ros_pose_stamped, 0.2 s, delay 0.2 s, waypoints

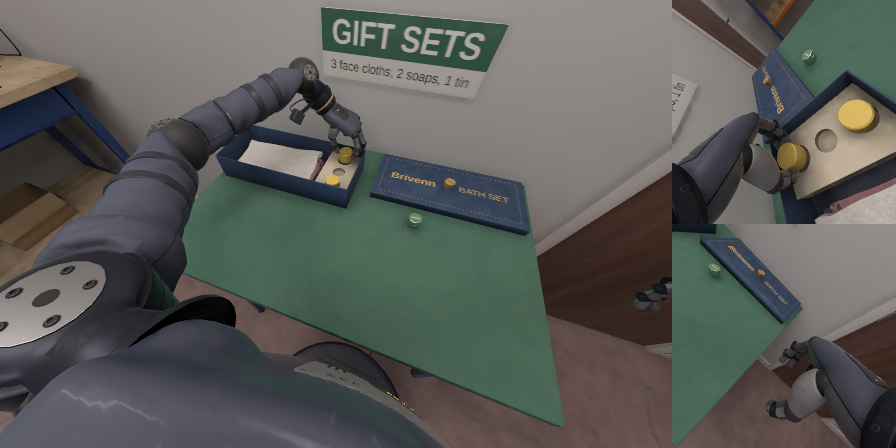R 362 -371 154, -6 -1 -100, 96 26 -6, 60, tips 15 9 124, 24 84 126, 6 84 125, -10 41 66, -21 39 60. L 646 231 79, 17 1 -98, -10 99 0, 35, tips 16 -21 124, 24 -71 125, 6 -70 125, -10 -42 56, -22 -41 51. Base. Camera 117 29 495, 53 24 -81, 41 -91 0
right_pose: {position: {x: 0.3624, y: -0.3710, z: 0.1542}, orientation: {x: -0.609, y: -0.792, z: 0.021, w: 0.020}}
right_gripper: {position: 0.0600}
right_thumb: {thumb_x: 0.0151, thumb_y: 0.0092, thumb_z: 0.1241}
right_index: {index_x: 0.0239, index_y: 0.0841, index_z: 0.1257}
right_middle: {middle_x: 0.0064, middle_y: 0.0843, middle_z: 0.1253}
right_ring: {ring_x: -0.0096, ring_y: 0.0407, ring_z: 0.0656}
right_little: {little_x: -0.0211, little_y: 0.0391, little_z: 0.0597}
left_pose: {position: {x: 0.6458, y: 0.2309, z: 0.0785}, orientation: {x: -0.050, y: 0.995, z: 0.002, w: 0.088}}
left_gripper: {position: 0.0347}
left_thumb: {thumb_x: 0.0155, thumb_y: -0.0210, thumb_z: 0.1240}
left_index: {index_x: 0.0240, index_y: -0.0713, index_z: 0.1251}
left_middle: {middle_x: 0.0062, middle_y: -0.0702, middle_z: 0.1249}
left_ring: {ring_x: -0.0097, ring_y: -0.0424, ring_z: 0.0559}
left_little: {little_x: -0.0219, little_y: -0.0414, little_z: 0.0512}
base: {forward: 0.0000, left: 0.0000, turn_left: 0.000}

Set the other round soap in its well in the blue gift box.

right_pose: {position: {x: 0.3622, y: -0.3711, z: 0.1542}, orientation: {x: -0.609, y: -0.792, z: 0.020, w: 0.020}}
right_gripper: {position: 0.0604}
right_thumb: {thumb_x: 0.0149, thumb_y: 0.0087, thumb_z: 0.1240}
right_index: {index_x: 0.0242, index_y: 0.0847, index_z: 0.1250}
right_middle: {middle_x: 0.0060, middle_y: 0.0850, middle_z: 0.1247}
right_ring: {ring_x: -0.0096, ring_y: 0.0407, ring_z: 0.0658}
right_little: {little_x: -0.0206, little_y: 0.0391, little_z: 0.0591}
left_pose: {position: {x: 0.6458, y: 0.2298, z: 0.0697}, orientation: {x: -0.050, y: 0.995, z: 0.004, w: 0.087}}
left_gripper: {position: 0.0203}
left_thumb: {thumb_x: 0.0171, thumb_y: -0.0414, thumb_z: 0.1191}
left_index: {index_x: 0.0221, index_y: -0.0617, index_z: 0.1231}
left_middle: {middle_x: 0.0060, middle_y: -0.0607, middle_z: 0.1220}
left_ring: {ring_x: -0.0098, ring_y: -0.0426, ring_z: 0.0556}
left_little: {little_x: -0.0215, little_y: -0.0414, little_z: 0.0512}
